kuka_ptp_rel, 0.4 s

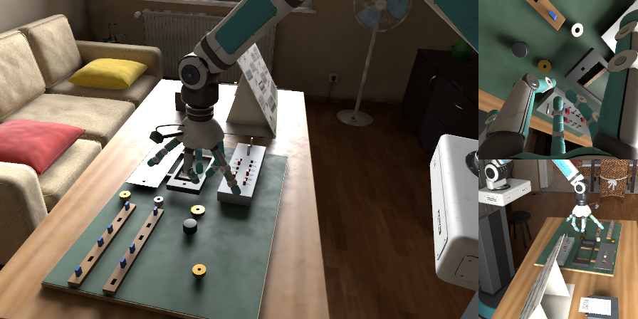R joints 0 43 93 0 44 93, 637 -3 98, 0 0 -100, -6 -100 0, 26, tips 0 -21 147, 113 -37 129, 12 17 147, -13 17 147, -113 -37 129. Torso joints 738. Base. Camera 300 638 591, 30 -79 -53, -92 -38 5

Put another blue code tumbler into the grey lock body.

PTP_REL {A1 -3.85, A2 3.81, A3 -7.13, A4 -0.14, A5 3.30, A6 -40.50}
GRIP(25.7)
